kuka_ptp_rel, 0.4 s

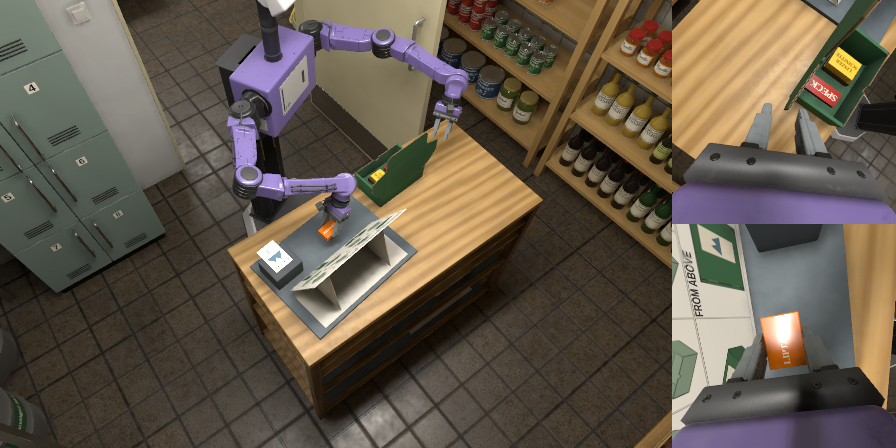R joints 95 61 70 104 38 116 113, 468 -370 950, -11 -39 -92, -95 30 -1, 50. L joints 95 19 80 37 100 94 -101, 686 138 1063, 2 -50 -87, -100 -5 0, 34. Torso joints 816. Base. Camera 980 -1237 2583, -26 46 -85, 89 46 -2

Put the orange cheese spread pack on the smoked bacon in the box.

R: PTP_REL {A1 5.16, A2 -8.07, A3 0.80, A4 3.50, A5 0.98, A6 3.30, A7 -6.02}
R: GRIP(47.5)
L: PTP_REL {A1 0.08, A2 0.14, A3 0.01, A4 0.40, A5 -0.03, A6 -0.16, A7 0.30}
